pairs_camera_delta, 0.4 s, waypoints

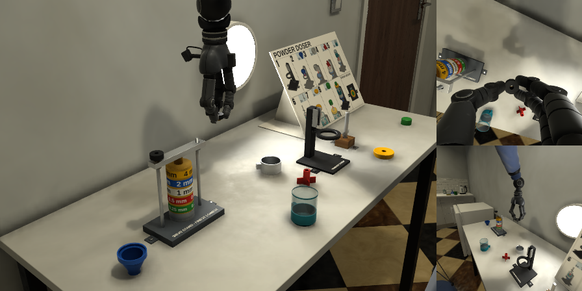R -3 -82 1172, 3 91 42, 39 -40 83, 16, tips 0 -18 175, 15 21 177, -15 20 177. Base. Camera 604, -2 -91 -41

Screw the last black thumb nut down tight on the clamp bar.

position x=-22 y=+1 z=-98 rotation rx=-1.3 ry=-21.5 rz=-9.9 grip=-15 thumb thumb_x=+0 thumb_y=+21 thumb_z=-10 index index_x=+0 index_y=-19 index_z=-7 middle middle_x=+0 middle_y=-18 middle_z=-6 | base forward=+0 left=+0 turn_left=+0.0
